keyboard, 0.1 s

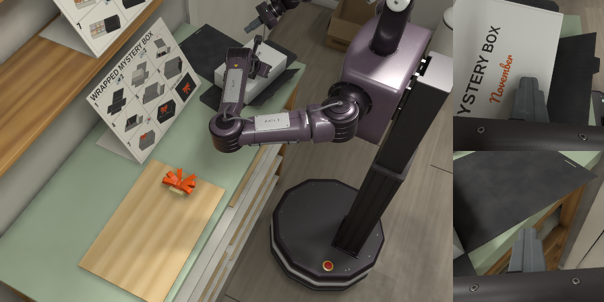R 90 1254 1470, -80 54 -26, -31 0 95, 0. L 132 1202 1195, 34 74 58, 86 1 -51, 0. Base. Camera 2192, 0 82 57, 100 0 0

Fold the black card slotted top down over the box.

R> a18 f9 w12 k1 e1 j1
